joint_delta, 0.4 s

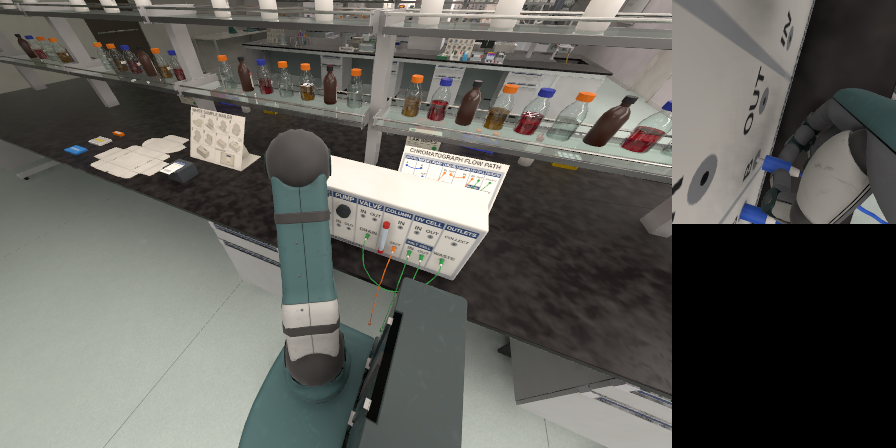R joints 60 25 123 6 147, 329 -459 903, 69 -53 -50, -55 7 -83, 1, tips 17 35 106, 19 56 108, 6 45 63. Torso joints 606. Base. Head -66 46. Camera -27 100 1559, 29 -64 -72, -91 -41 0

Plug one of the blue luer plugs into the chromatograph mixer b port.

R504507489505496499t503517490i503483489m500500500 B500500500 E501500
